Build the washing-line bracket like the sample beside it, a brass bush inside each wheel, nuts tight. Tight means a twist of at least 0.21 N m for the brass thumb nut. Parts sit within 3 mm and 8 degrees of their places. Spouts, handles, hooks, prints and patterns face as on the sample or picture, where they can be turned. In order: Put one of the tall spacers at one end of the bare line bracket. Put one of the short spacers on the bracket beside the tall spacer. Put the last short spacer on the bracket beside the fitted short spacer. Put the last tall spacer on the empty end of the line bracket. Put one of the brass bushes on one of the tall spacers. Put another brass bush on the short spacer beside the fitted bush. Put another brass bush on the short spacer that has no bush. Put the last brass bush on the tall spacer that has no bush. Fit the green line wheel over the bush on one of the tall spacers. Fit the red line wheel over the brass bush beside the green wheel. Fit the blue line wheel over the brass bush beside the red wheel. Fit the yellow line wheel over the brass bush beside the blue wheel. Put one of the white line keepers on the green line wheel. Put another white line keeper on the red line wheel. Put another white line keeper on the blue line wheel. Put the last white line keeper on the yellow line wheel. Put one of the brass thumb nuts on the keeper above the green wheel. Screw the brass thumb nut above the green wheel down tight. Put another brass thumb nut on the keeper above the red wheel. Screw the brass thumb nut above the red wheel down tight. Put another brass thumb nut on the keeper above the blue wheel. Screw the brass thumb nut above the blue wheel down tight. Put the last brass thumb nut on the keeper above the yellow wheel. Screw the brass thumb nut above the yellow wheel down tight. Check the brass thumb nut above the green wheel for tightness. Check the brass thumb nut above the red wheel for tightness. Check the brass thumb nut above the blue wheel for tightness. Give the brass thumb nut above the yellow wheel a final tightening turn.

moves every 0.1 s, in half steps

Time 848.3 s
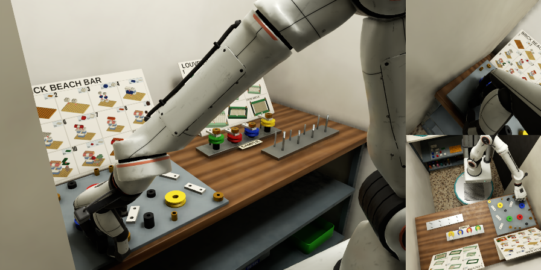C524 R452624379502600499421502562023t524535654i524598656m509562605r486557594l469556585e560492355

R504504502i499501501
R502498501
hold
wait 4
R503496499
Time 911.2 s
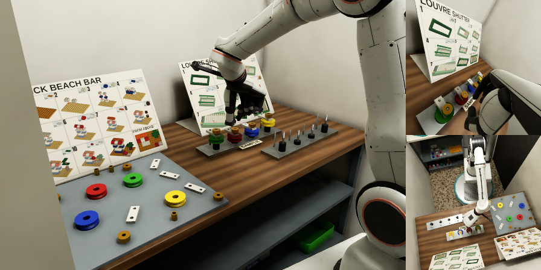C524 R529599494495600505554499584009t524545655i525589657m509562606r486557594l470555585e570494380

R402500460
R402500460498500504500
R400500459
R404500461500498504500
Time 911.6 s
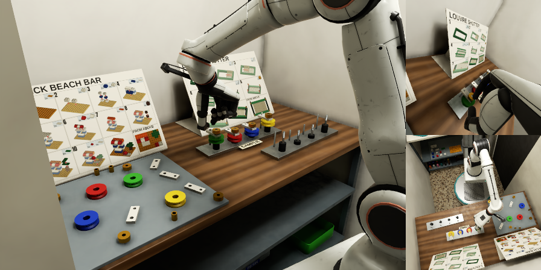C524 R507599486494600505555499584009t524545655i525589657m509562606r486557594l470555585e562496380

R402498460500498504500
R406498461
R404498461498500504500
R404500461500500504500
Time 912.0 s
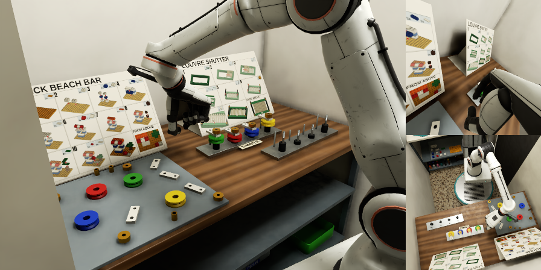C524 R485599477492600505554500584009t524545655i525589657m509562606r486557594l470555585e552500381

R404498461500500504500
R406498461
R406498461500498504500
R404500461500498504500
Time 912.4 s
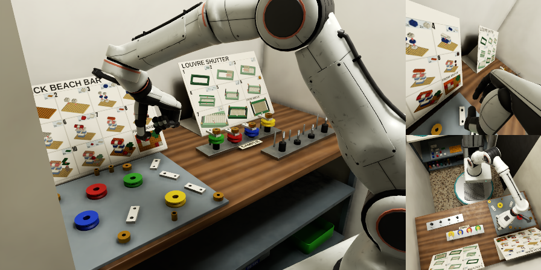C524 R464599469491599506554500584009t524545655i525589657m509562606r486557594l470555585e541506381

R404502461500500504500
R406506461500500504500
R407512462
R407522462500498504500
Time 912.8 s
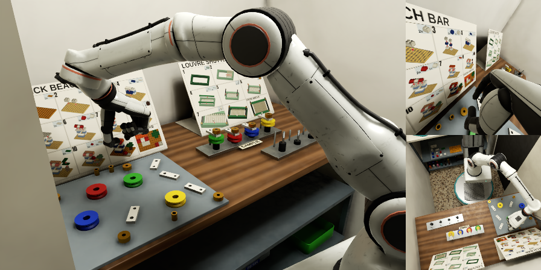C524 R442600460489599506555501584009t524545655i525589657m509562606r486557594l470555585e527517381

R413536465
R428552471500500504500
R446562479
R470556489
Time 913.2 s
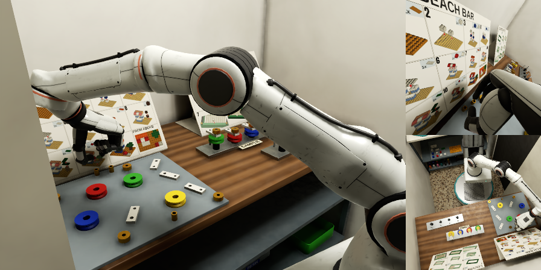C524 R425612453488599507555501584009t524545655i525589657m509562606r486557594l470555585e515533381

R489540495
R500520500
hold
hold
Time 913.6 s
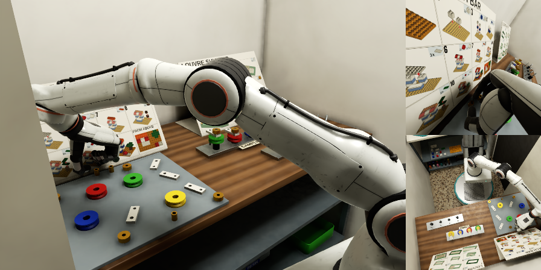C524 R423618453487599507555502584009t524545655i525589657m509562606r486557594l470555585e513536381

hold
hold
hold
R504496500
R506496501
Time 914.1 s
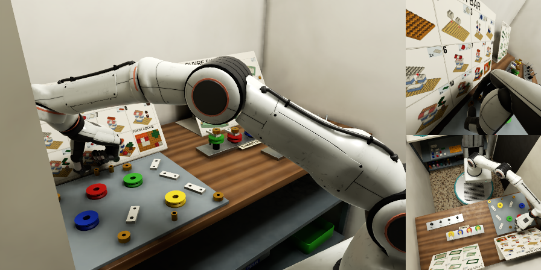C524 R424617453487599507555502584009t524545655i525589657m509562606r486557594l470555585e513535381

hold
hold
hold
R502504505
R503512512
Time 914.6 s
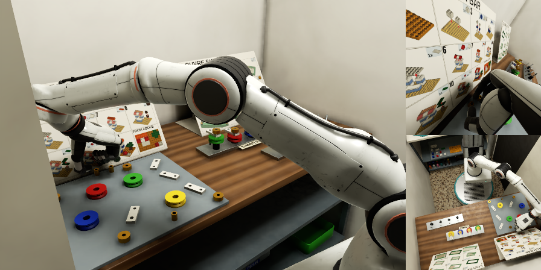C524 R424618454487599507555502584009t524545655i525589657m509562606r486557594l470555585e513535382

R504520511
R502522505
R502520501
R503512499
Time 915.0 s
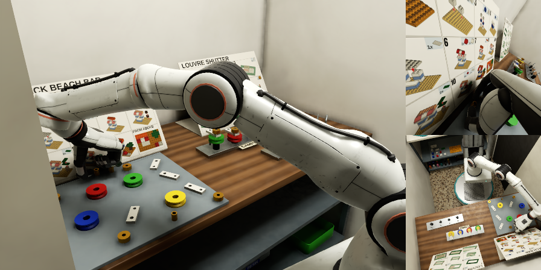C524 R424623455487599506555502584009t524545655i525589657m509562606r486557594l470555585e513538383

R503504499
hold
hold
Rt500503500i500497500
Rt500505500i500495500
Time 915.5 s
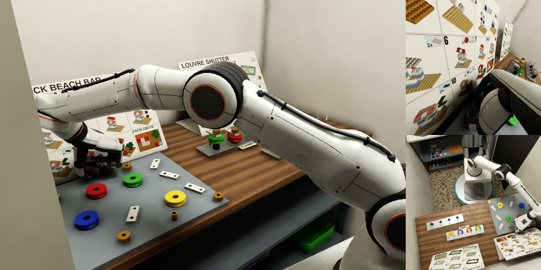C524 R424624455487599507555502584009t524545655i525589657m509562606r486557594l470555585e513538383

Ri500494500
Rt500503500i501494500
Rt500502500i501494500
Rt500503500i501494500
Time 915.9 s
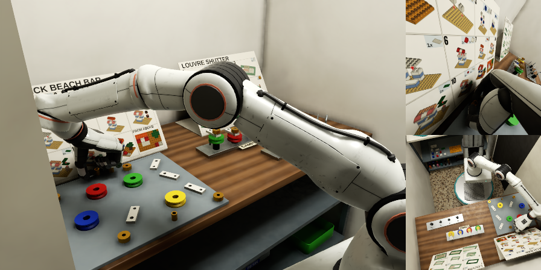C524 R424624455487599507555502584001t524550655i526582658m509562606r486557594l470555585e513538383

Rt500499499i500498498
Rt500502498i500497497m500500497r500500497l500501498
Rt501504497i501496496m500499495r500500496l501500496
Rt501505498i501495498r500500496l501501496
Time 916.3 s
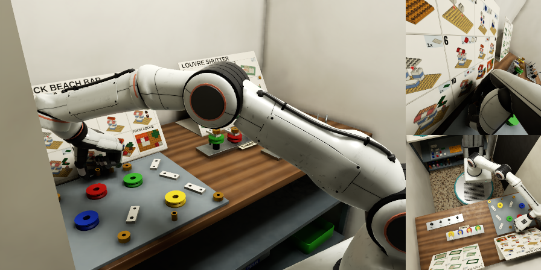C524 R424624455487599507555502584000t525551654i526578655m509561603r486557591l470556582e513538383

Rm500500495r500500496l501501496
Rt500501501i500499501m500500495r500500496l501501496
Rt499499502i499502503m500501505r500500505l500499505
R503494499t499503502i500499503
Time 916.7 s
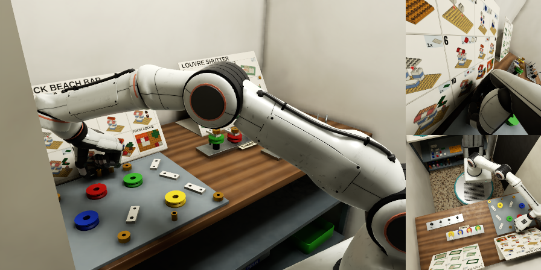C524 R424624455487599507555502584000t525554654i527576656m509561599r486557588l470556579e513538383

R503484499i500498501
R504470500t500505501
R506462501t500501500
R506474501t501503498i501496498m500500499r500500498l500501498
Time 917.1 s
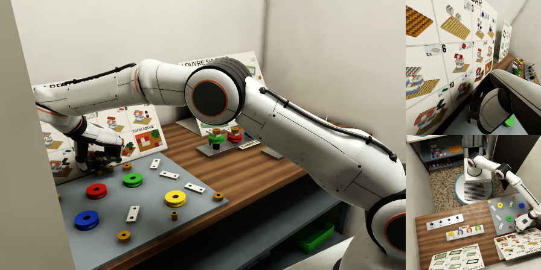C524 R424618455487599507555502584000t524557655i527575657m509562605r486557594l470555585e514536382

Rt501505497i501493497m500500495r500500496l501500496
Rt501506497i501493497r500500496l501501496
R504496495t501505498r500500497
R506492485t500499498i500502498m500499501r499500500l501500500
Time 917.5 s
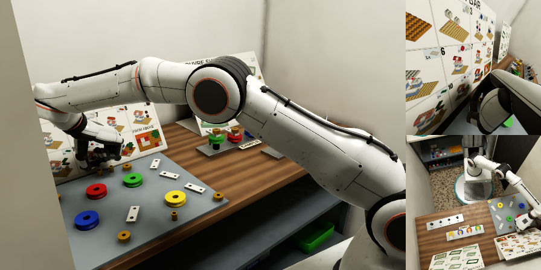C524 R424618455487599507555502584000t525557654i527573657m509562600r486557590l470556581e514535382

R509488473t500491500i499511500m500500503r500500503l500500503
R515486461t500487501i498516500
R515484454t500489501m500500503r500500503l500500503
R512486462m500500503
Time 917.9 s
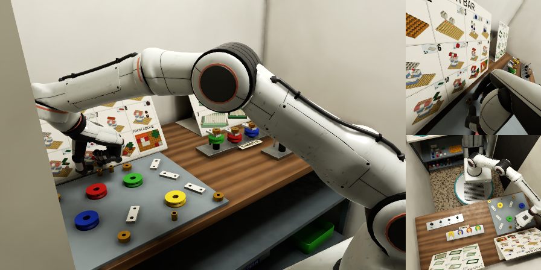C524 R427615448486599507555502584008t524546655i525588656m509562603r486557593l470556584e517528378

R511490474
hold
hold
hold
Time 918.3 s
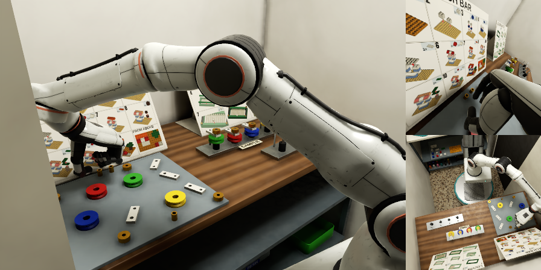C524 R428614444487599507555501584011t524544654i525590657m509562605r486557594l470556585e518526377

R503498499
hold
hold
R501498498
Rt500501500
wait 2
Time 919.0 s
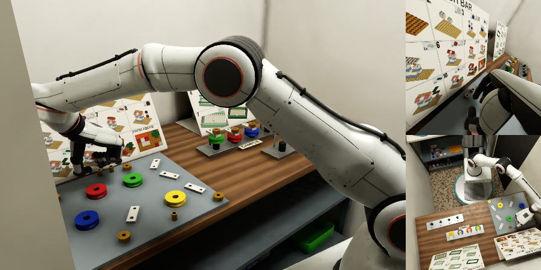C524 R427614444487599507555502584010t524544654i525590657m509562605r486557594l470556585e518526377

R503480497
R503460499
R503434503500494500500
R503428512500488500500
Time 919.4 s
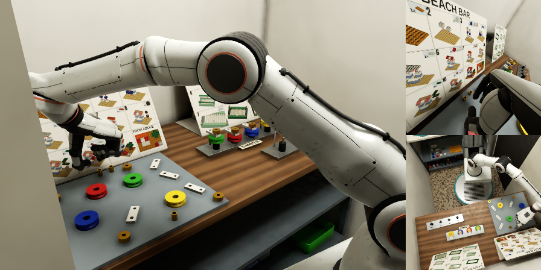C524 R427607444487599506553502585010t524545654i525590657m509562605r486557594l470556585e519524376

R503462529500478500500
R501514542500470500500
R503556534499466502500
R502570516501468503500
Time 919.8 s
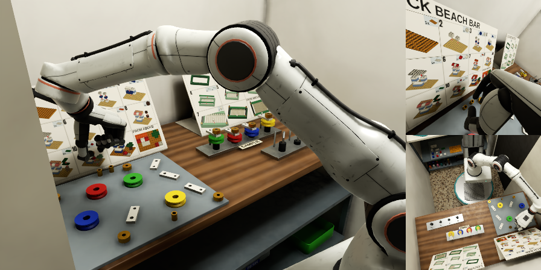C524 R427607451486599503534502594010t524545654i525590657m509562605r486557594l470556585e523520379

R503562503501480503500
R503544499501488503500
R503520497
hold
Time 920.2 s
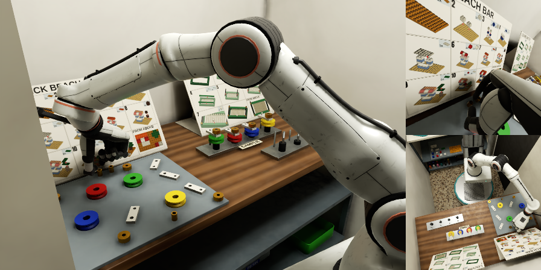C524 R427617452485599502524502597010t524545654i525590657m509562605r486557594l470556585e524519379

R503498499500500500500
hold
hold
R500504504
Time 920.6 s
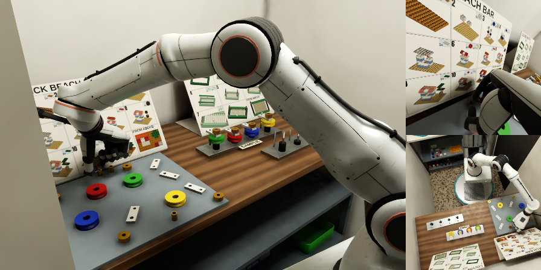C524 R427617452485599502524502597010t524545654i525590657m509562605r486557594l470556585e524519379

R500512511
R500520511
R500524504
R502520501
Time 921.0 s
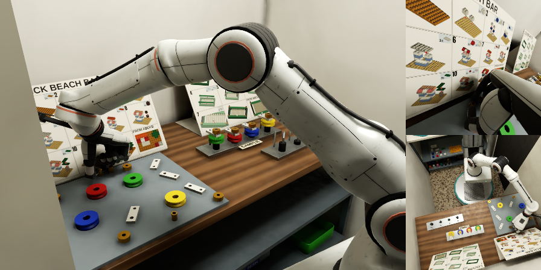C524 R427622454485599501524502597010t524545654i525590657m509562605r486557594l470556585e523522381

R503512499
hold
R503500499
hold
Rt500504500i500496500
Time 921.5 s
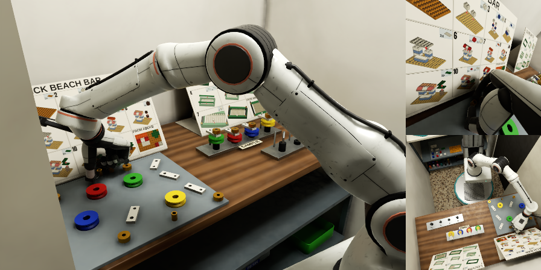C524 R427624454485599502524502597010t524545654i525590657m509562605r486557594l470556585e522522381

hold
hold
Rt500502500i501496500
Rt500502500i501496500
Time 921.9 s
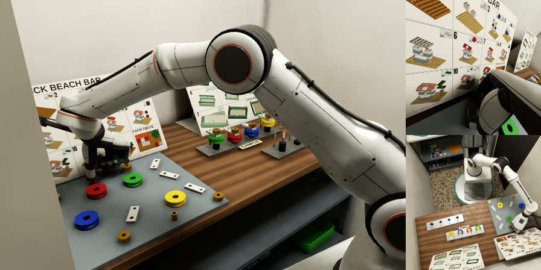C524 R427624454485599502524502597004t525549654i525586657m509562605r486557594l470556585e522522381

Rt500502500i501496500
Rt500503500i500496500
Rt500500499i500499499
Rt500502498i500498498m500500498r500500498l500500498
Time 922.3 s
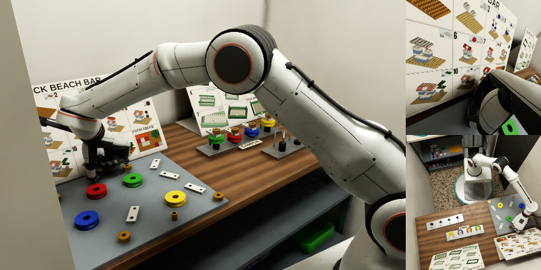C524 R427624454485599502524502597001t524550655i526583657m509562605r486557594l470556585e522522381

Rt501504498i501495497m500499495r500500496l501500496
Rr500500496
Rt501505498i501495498m500500495r500500496l501501496
Rt500505498m500500495r500500496l501501496
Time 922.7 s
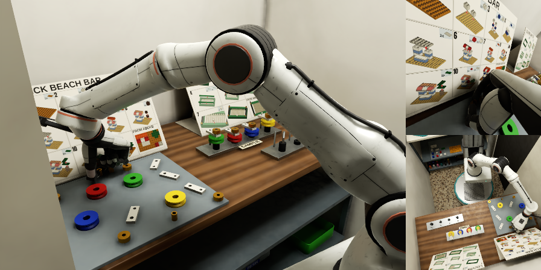C524 R427624454485599502524502597000t525550654i526581656m510561600r486557589l470556580e522522381

Rr500501496
Ri500495498m500500496r500501496l500501497
R503490499m500500496r500501496l500501497
R503478499
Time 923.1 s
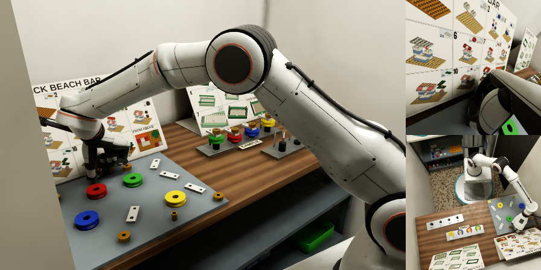C524 R427623454485599502524502597000t525551654i526581656m510561594r486558584l470558576e522522381

R506458501m500501496r500501496l500501497
R514436502
R532422507500502500500
R556424511500504500500m500502498r499502499l500501499
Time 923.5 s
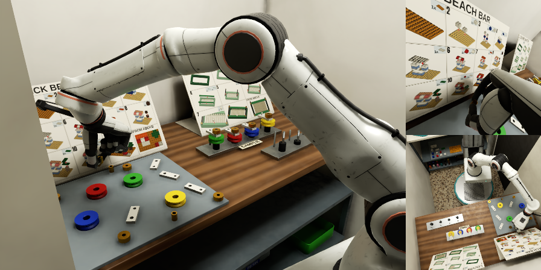C524 R430611454485599502524502597000t525551654i526581656m510562591r486558580l469559573e527516380

R577434518500506500500
R591450522501508498500
R598468525501508498500r500502499
R603480525501506498500
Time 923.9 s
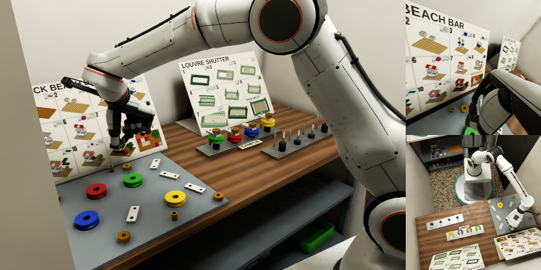C524 R448600459485599503529501596001t525551654i526581656m510564589r486560580l469560572e540505377

R606488526501506498500
R606494526501508498500
R603498525501508498500
R603498525503508497500
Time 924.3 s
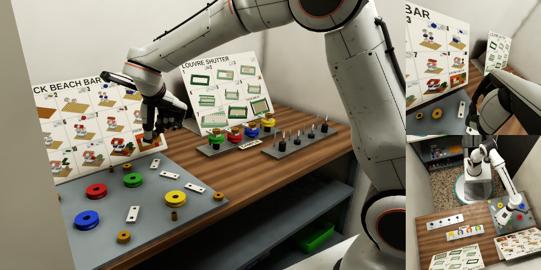C524 R471599465485599505534501594001t525551654i526581656m510564589r486561579l469560572e554497375

R604498525503508497500
R604498525501508498500
R606498526501508498500
R604498525501506498500
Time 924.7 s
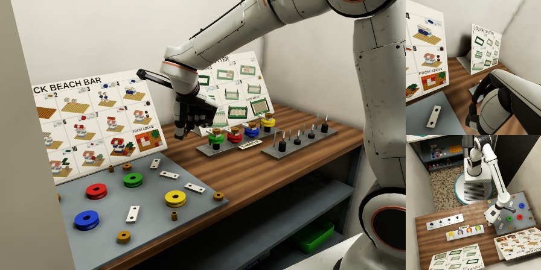C524 R493599471486599507539500592001t525551654i526581656m510564589r486561579l469560572e565493372

R605498524501506498500
R603498525502508496500
R604498525503508497500
R604498525503508497500
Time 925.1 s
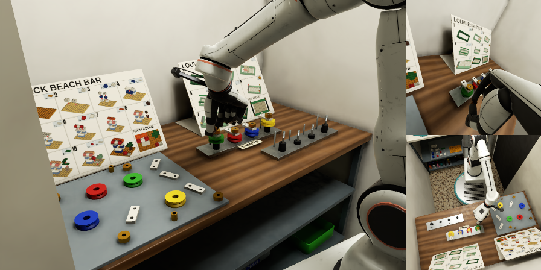C524 R516599477487599508543499590001t525551654i526581656m510564589r486561579l469560572e574490368

R604498525501508498500
R604498527501508498500
R604498525503508497500
R603498525503508497500
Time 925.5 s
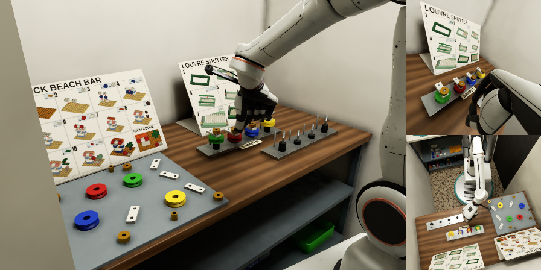C524 R539599483487599509548498588001t525551654i526581656m510564589r486561579l469560572e580489365

R603498525502508496500
R603498525502508496500
R598500525
R590504524503504499500
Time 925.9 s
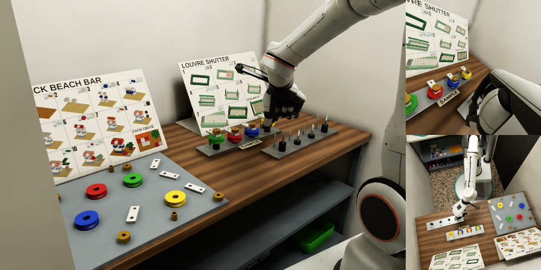C524 R561599488489599510552497586001t525551654i526581656m510564589r486561579l469560572e583489363

R571510517
R544518510
R518518503
R506508501
